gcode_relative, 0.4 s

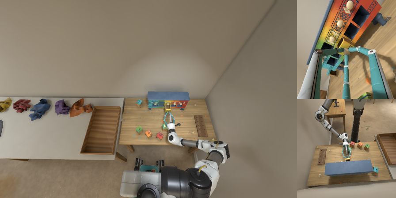R 610 -166 927, 97 11 -19, -19 -5 -98, 16, tips 0 -14 198, 13 7 199, -13 8 199. Base. Camera 44 -4 2040, 54 5 -84, 8 -100 0

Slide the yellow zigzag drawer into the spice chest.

G91 G1 X47.1 Y7.8 Z-1.4 A0.1 B0.2 C-1.4 S1.5
